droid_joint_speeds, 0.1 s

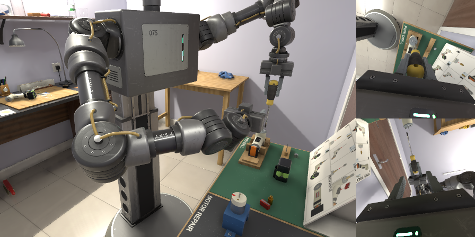R joints 55 24 -71 101 -27 23 55, 442 95 1034, -21 98 -6, -98 -21 0, 54. L joints 125 45 -121 131 -71 15 103, 411 301 1050, 0 0 -100, 94 35 0, 32. Torso joints 763. Base. Camera 744 -547 1291, -65 65 -39, 70 71 1

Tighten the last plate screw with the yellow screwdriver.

[0.00, 0.01, 0.00, 0.02, 0.00, -0.01, 0.00, 0.51, -0.10, 0.00, -0.02, 0.03, 0.03, -0.13, 0.03, 0.79, 0.000, 0.000, 0.000, 0.00]
